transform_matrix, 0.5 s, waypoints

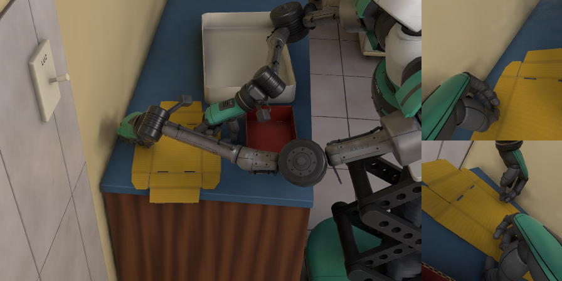R 528 -30 -1, 14 0 -99, 99 1 14, 20, tips 15 23 106, 17 71 108, 6 43 74, -10 40 66, -21 39 60. L 701 -21 16, -8 -26 -96, -64 75 -15, 2, tips 16 -40 123, 23 -57 124, 6 -56 124, -10 -40 66, -21 -39 59. Base. Camera 554 1113 981, -1 -76 -65, -100 2 -1
right matrix: -0.008 0.990 0.142 0.528 1.000 0.008 0.002 -0.030 0.001 0.142 -0.990 -0.001; gripper: 0.020; thumb: 0.015 0.023 0.106; index: 0.017 0.071 0.108; middle: 0.006 0.043 0.074; ring: -0.010 0.040 0.066; little: -0.021 0.039 0.060
left matrix: -0.763 -0.641 -0.084 0.701 -0.605 0.754 -0.257 -0.021 0.228 -0.145 -0.963 0.016; gripper: 0.002; thumb: 0.016 -0.040 0.123; index: 0.023 -0.057 0.124; middle: 0.006 -0.056 0.124; ring: -0.010 -0.040 0.066; little: -0.021 -0.039 0.059
base: 0.000 0.000 0.000

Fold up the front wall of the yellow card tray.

right matrix: -0.007 0.990 0.143 0.545 1.000 0.007 0.002 -0.027 0.001 0.143 -0.990 -0.003; gripper: 0.021; thumb: 0.018 0.022 0.108; index: 0.017 0.072 0.108; middle: 0.006 0.043 0.075; ring: -0.010 0.040 0.067
left matrix: -0.762 -0.641 -0.094 0.701 -0.604 0.755 -0.256 -0.022 0.235 -0.138 -0.962 0.005; gripper: 0.000; thumb: 0.016 -0.047 0.121; index: 0.023 -0.052 0.124; middle: 0.006 -0.052 0.123; ring: -0.010 -0.040 0.060; little: -0.020 -0.040 0.054
base: 0.000 0.000 -0.001
